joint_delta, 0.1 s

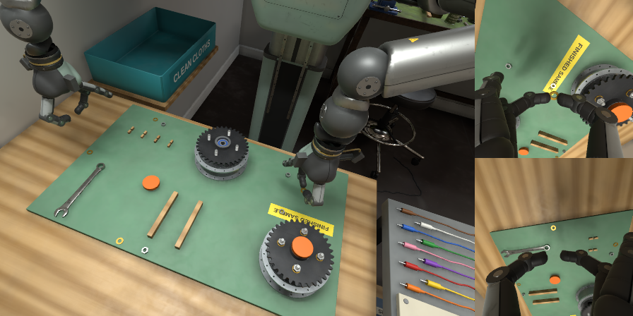R joints 112 62 -125 94 -74 9 -55, 511 -444 145, 0 0 -100, -100 8 0, 17, tips 0 -18 129, 23 103 129, 0 17 131, -23 103 129. L joints 101 32 -115 113 -69 2 16, 467 144 110, 0 0 -100, 89 45 0, 9, tips 0 14 129, 23 -84 142, 0 -12 131, -23 -86 142. Torso joints 760. Base. Camera 869 66 626, -64 -15 -76, -34 94 10

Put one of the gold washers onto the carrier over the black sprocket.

R498500500500502499500501t500500500i500501499m500500500r500501500 L499425508511506503470491t500496498i500501500m500505497r500495497 T502 B500500500
